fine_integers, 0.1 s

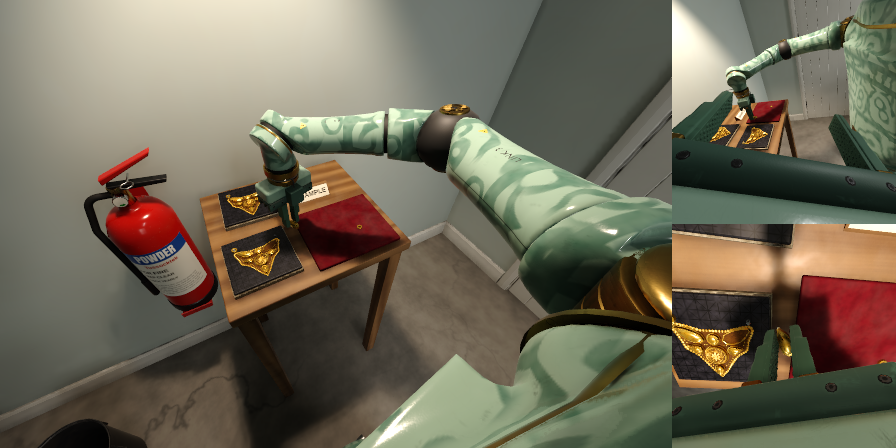R 585 -201 860, 0 0 -100, 16 -99 0, 15. L 358 257 1148, 2 -100 -7, -91 1 -41, 110. Camera 164 -45 1298, 57 -39 -72, -56 -83 0
58497,-20103,86025,-31275,-2596,5,1487,35799,25655,114762,10356,-15674,14823,11000

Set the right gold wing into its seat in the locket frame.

58187,-18635,85969,-31214,3254,8,996,35799,25652,114764,10355,-15677,14823,11000
